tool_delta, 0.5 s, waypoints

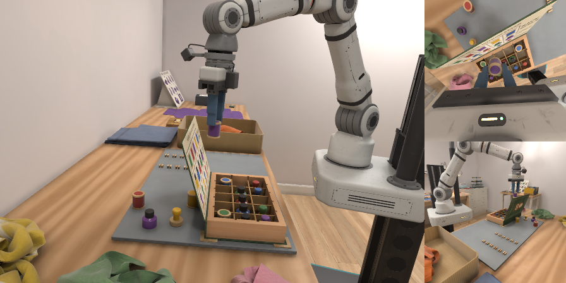R 17 149 688, -1 100 0, 40 0 91, 30. Camera 402, 2 29 96, 100 -7 0

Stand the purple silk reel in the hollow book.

R467518639500500487470
